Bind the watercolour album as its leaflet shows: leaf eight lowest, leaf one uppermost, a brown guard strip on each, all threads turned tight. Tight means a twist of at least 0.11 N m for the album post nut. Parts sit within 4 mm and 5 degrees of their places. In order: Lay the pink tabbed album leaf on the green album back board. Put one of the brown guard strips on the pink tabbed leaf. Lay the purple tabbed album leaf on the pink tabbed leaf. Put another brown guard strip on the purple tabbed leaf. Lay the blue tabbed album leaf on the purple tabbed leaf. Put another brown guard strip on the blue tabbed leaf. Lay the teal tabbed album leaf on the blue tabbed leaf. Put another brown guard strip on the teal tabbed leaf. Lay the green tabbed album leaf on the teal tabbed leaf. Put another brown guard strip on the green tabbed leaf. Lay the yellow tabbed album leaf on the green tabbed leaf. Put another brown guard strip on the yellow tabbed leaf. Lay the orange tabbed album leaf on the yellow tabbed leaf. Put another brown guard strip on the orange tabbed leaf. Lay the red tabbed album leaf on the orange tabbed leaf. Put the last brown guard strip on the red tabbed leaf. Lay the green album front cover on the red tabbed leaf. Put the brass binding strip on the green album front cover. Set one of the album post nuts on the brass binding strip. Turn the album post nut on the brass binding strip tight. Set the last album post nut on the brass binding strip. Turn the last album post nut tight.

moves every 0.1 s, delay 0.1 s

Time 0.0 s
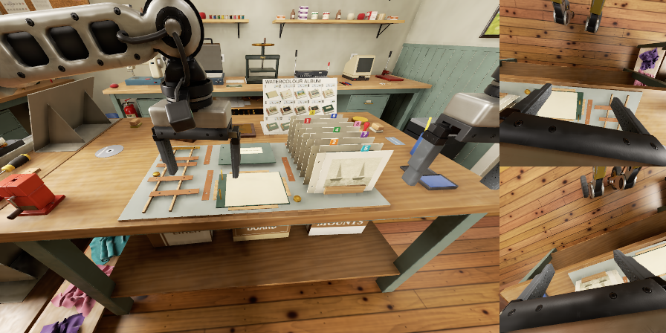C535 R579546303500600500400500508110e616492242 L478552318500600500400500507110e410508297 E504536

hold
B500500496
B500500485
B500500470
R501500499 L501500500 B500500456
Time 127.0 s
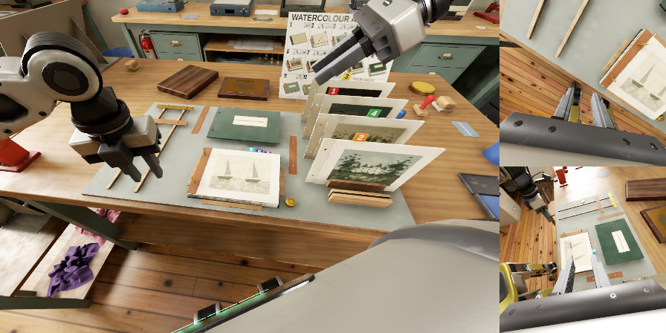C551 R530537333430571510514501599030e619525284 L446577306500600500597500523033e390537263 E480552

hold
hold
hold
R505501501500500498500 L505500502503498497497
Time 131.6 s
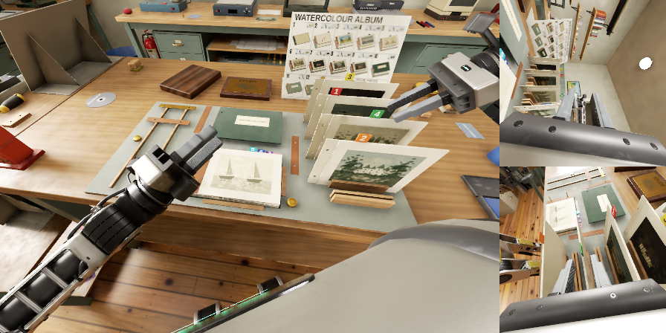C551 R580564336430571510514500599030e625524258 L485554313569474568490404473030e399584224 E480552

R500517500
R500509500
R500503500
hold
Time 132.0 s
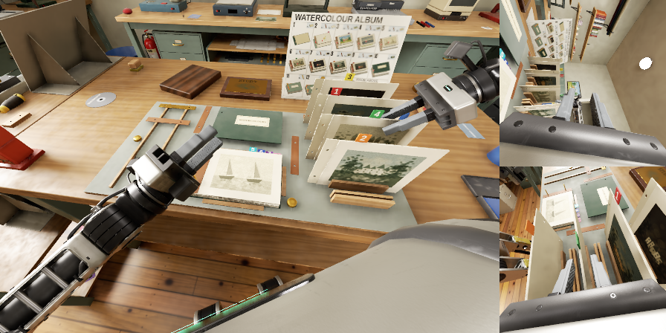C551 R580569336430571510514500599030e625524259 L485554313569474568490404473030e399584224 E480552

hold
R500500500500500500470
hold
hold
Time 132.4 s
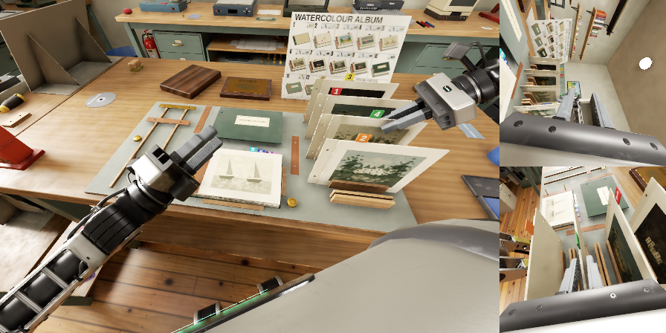C551 R580569336430571510514500599003e625524259 L485554313569474568490404473030e399584224 E480552

hold
R500498500
R500492500
R500483500
R499472500
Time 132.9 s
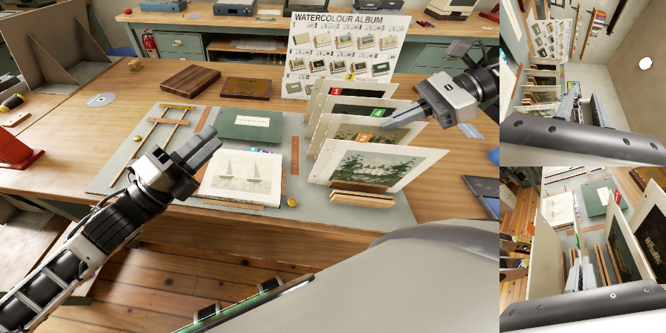C551 R580565336430571510514500599003e625524258 L485554313569474568490404473030e399584224 E480552

R496464501
R486461502
R476461503e499504514
R471461504
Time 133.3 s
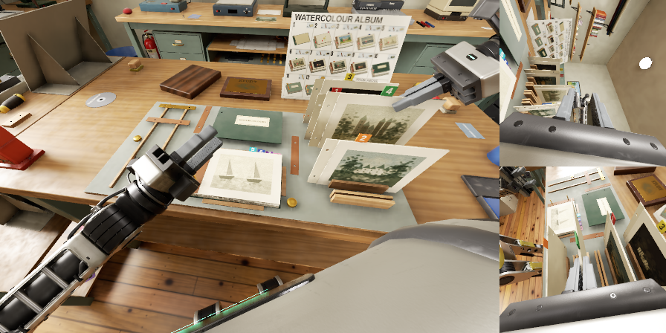C551 R575551336430571510514500599003e625524262 L485554313569474568490404473030e399584224 E480552

R470461505
R469462504
R469463504
R472465504
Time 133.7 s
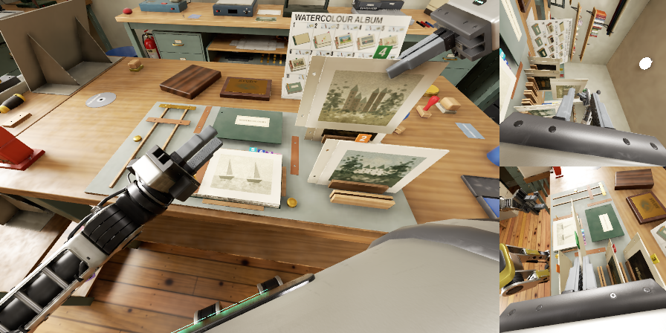C551 R560532338430571510514500599003e623524273 L485554313569474568490404473030e399584224 E480552

R475468504
R478473503
R482477503
R486482502
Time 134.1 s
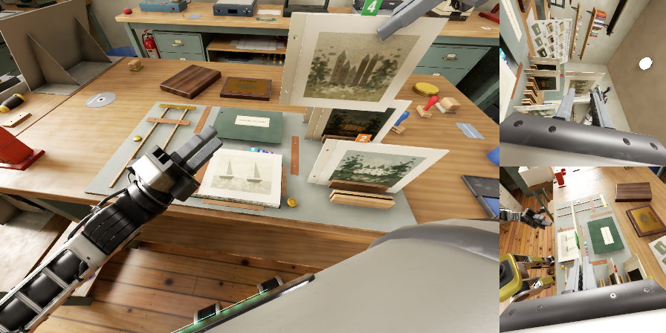C551 R550519340430571510514500599003e618524285 L485554313569474568490404473030e399584224 E480552

R489487501
R494492501
hold
hold
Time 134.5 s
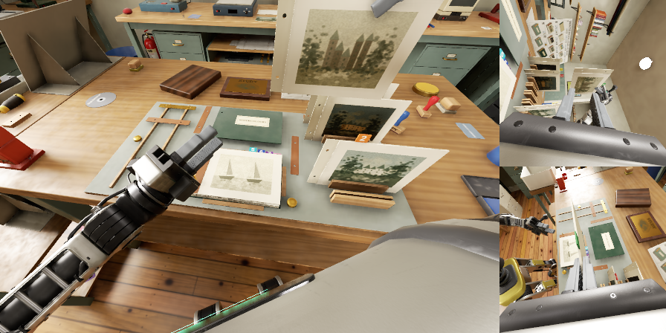C551 R547516340430571510514500599003e616523289 L485554313569474568490404473030e399584224 E480552

hold
hold
R496503501496501501500
R492505502491502502500
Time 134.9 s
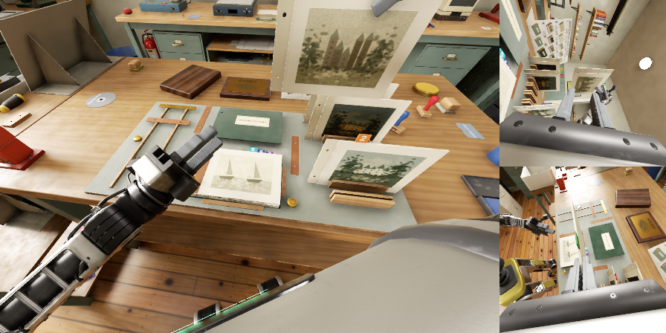C551 R546516341430571508515504599003e616523289 L485554313569474568490404473030e399584224 E480552

R489507504487502503500
R486509505485502504500
R485509505484502505500
R485509505483502504500
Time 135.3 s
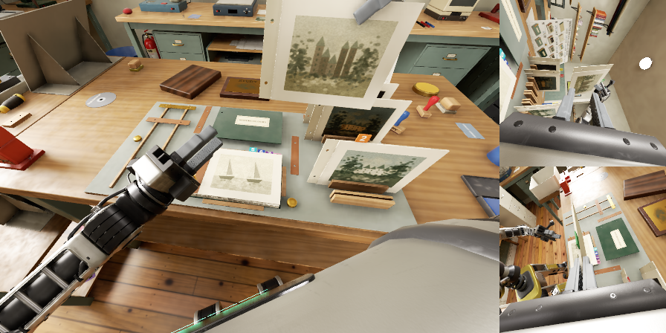C551 R540520343425566494517528594003e613524294 L485554313569474568490404473030e399584224 E480552

R484509505483502504500
R484509505483503504500
R485509505483503504500
R485509505483502504500
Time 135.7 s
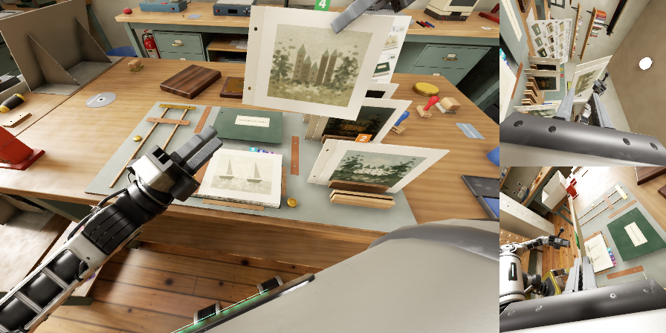C551 R533524345421558480518553583003e609525300 L485554313569474568490404473030e399584224 E480552

R484510506483502505500e492502509 Le499500500
R484511506483503505500
R485512506483503504500
R485513506483502504500
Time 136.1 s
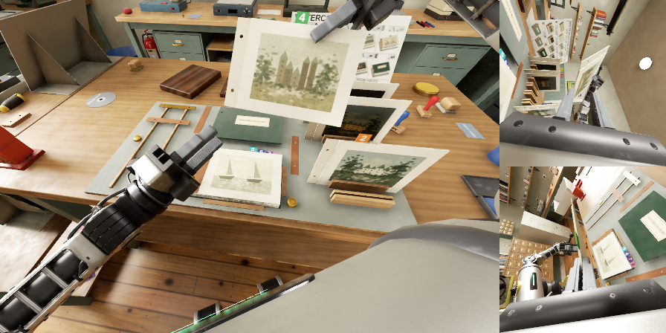C551 R526530348416545469516574565003e605527304 L485554313569474568490404473030e399584224 E480552

R484514506483502504500
R485514506483503504500
R486513506484503504500
R487513506485502504500
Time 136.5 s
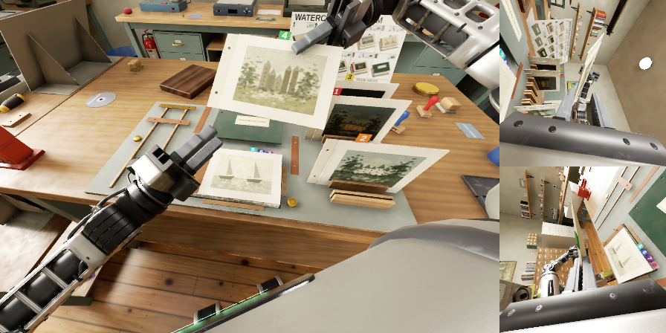C551 R520536351413531462513589544003e601531308 L485554313569474568490404473030e399584224 E480552

R488511505487501503500
R490509504489501503500 L501500501
R492507503492502502500 L507498506
R495505503494501502500 L513495512
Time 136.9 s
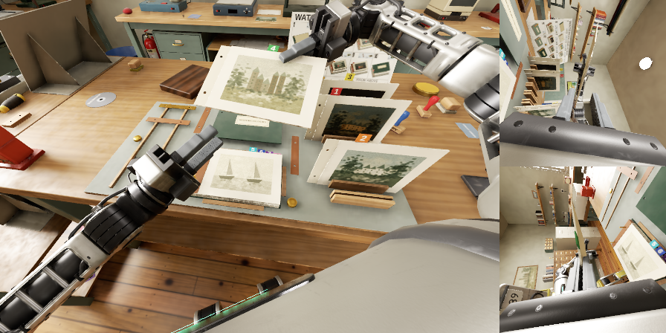C551 R516539352411523460510595530003e598535311 L486554314569474568490404473030e400584226 E480552

R498502501 L517493517
R499500500499500500500 L519493519
L517493517
L515494514
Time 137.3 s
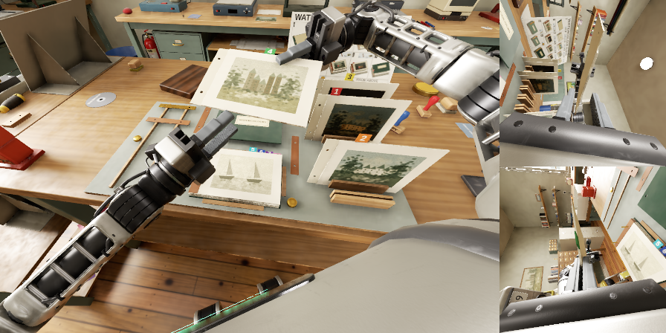C551 R515540353411521460510596528003e597535311 L494551322569473568490404473030e407586236 E480552

L512495512
L509497509
L504499505
R500500500 L501499501
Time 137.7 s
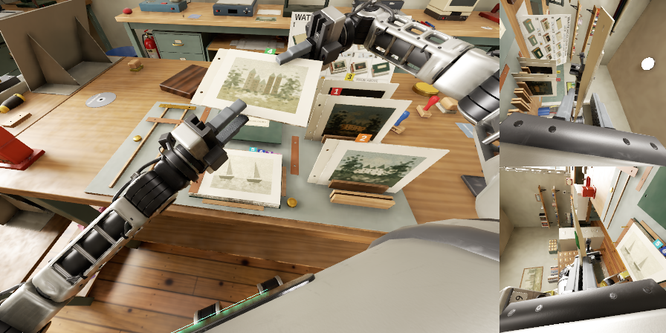C551 R515540353411521460510596528003e597535311 L498549326569474568490404473030e410587242 E480552

hold
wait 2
L500500499500500500470
hold
hold
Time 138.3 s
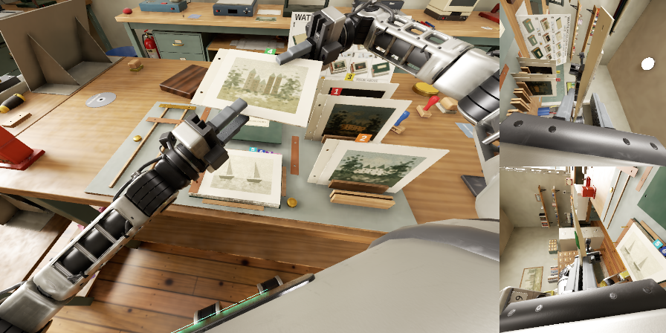C551 R515540353411521460510596528003e597535311 L498549326569474568490404473004e410587242 E480552

hold
hold
hold
R500500500500500500527
hold
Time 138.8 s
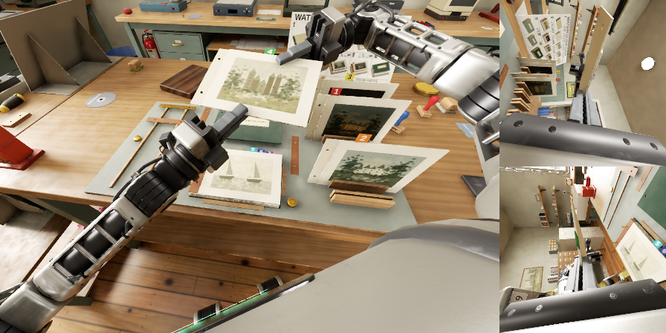C551 R515540353411521460510596528030e597535311 L498549326569474568490404473003e410587241 E480552

hold
hold
R506498503
R517496507
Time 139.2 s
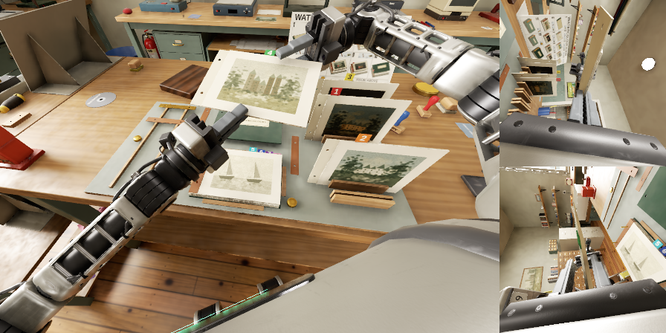C551 R517539354411521460510596528030e597535311 L498549326569474568490404473003e410586241 E480552

R527494511501500500500
R534492513504499499500
R529494507508499498500 L499503498499500500500
R514498496513498497500 L497509494498498500500
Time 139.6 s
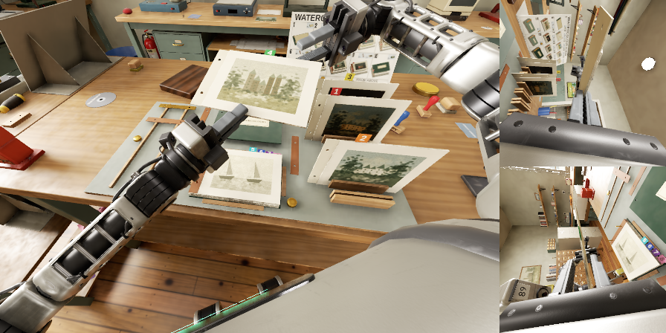C551 R529537357411525461511593534030e598533311 L497550325569475568491404474003e410586241 E480552

R503500488517497496500 L495516489496497500500
R500501485518498496500 L494521485494496500500
R500501486518498496500 L493524482492495500500
R501501487517497496500 L492527480491495500500
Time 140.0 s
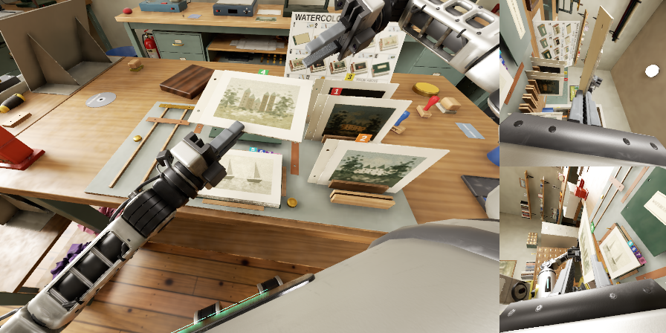C551 R530537351415542467515578560030e604531306 L494560318564483575492402484003e411591229 E480552

R500500487517498496500 L491529479491495500500
R500501487518498496500 L491530479491494500500
R501501487518497496500 L493529481492495500500
R501500488517497495500 L494527485494496500500
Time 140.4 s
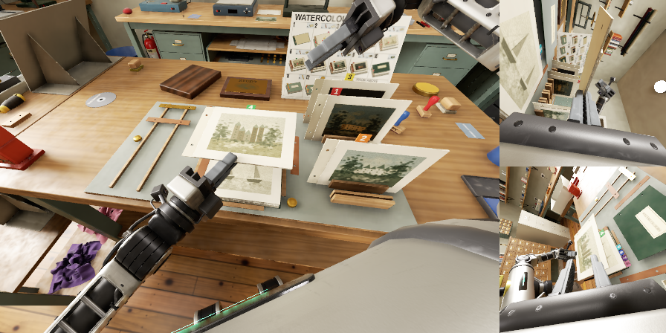C551 R530537346419553476517561578030e609529300 L491572310558492581493400495003e414594212 E480552

R500500488517498495500 L495526489496497500500
R501500488517498496500 L497524493497498500500
R501500488517498496500 L499521496
R501500488517497496500 L500518499
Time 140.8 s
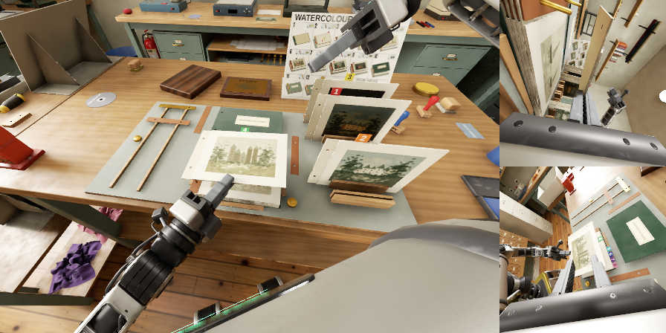C551 R530538341424564489518537591030e614527293 L490583307555497583494400500003e417594203 E480552

R501499488517497496500 L500514500
R500499489516498496500 L500510500
R500500490514498497500 L500507500
R500500492512498497500
